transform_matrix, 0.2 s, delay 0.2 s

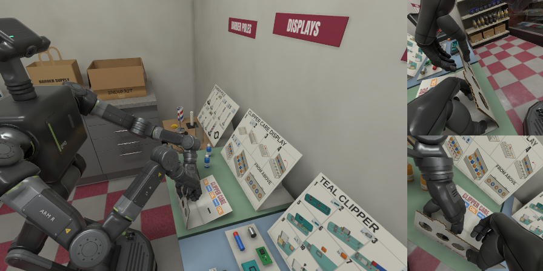R 486 -109 96, -18 -5 -98, 95 23 -19, 25, tips 15 27 124, 21 67 125, 4 67 125, -12 68 122, -27 70 109. L 468 -24 19, -32 -12 -94, -24 97 -4, 51, tips 15 -14 125, 24 -81 126, 6 -80 125, -10 -40 66, -22 -39 60. Base. Camera 504 -678 729, 8 84 -54, 100 -9 0
right matrix: -0.236 0.954 -0.184 0.486 0.972 0.232 -0.045 -0.109 -0.001 -0.189 -0.982 0.096; gripper: 0.025; thumb: 0.015 0.027 0.124; index: 0.021 0.067 0.125; middle: 0.004 0.067 0.125; ring: -0.012 0.068 0.122; little: -0.027 0.070 0.109
left matrix: -0.916 -0.241 -0.320 0.468 -0.214 0.970 -0.116 -0.024 0.338 -0.038 -0.940 0.019; gripper: 0.051; thumb: 0.015 -0.014 0.125; index: 0.024 -0.081 0.126; middle: 0.006 -0.080 0.125; ring: -0.010 -0.040 0.066; little: -0.022 -0.039 0.060
base: 0.000 0.000 0.000

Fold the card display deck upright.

right matrix: -0.246 0.967 -0.072 0.471 0.969 0.245 -0.020 -0.113 -0.002 -0.075 -0.997 0.095; gripper: 0.022; thumb: 0.016 0.030 0.124; ring: -0.012 0.067 0.122; little: -0.027 0.069 0.109
left matrix: -0.914 -0.242 -0.327 0.467 -0.222 0.970 -0.098 -0.022 0.341 -0.017 -0.940 0.008; gripper: 0.054; thumb: 0.012 -0.014 0.124; index: 0.024 -0.080 0.126; middle: 0.004 -0.085 0.127; little: -0.021 -0.039 0.060
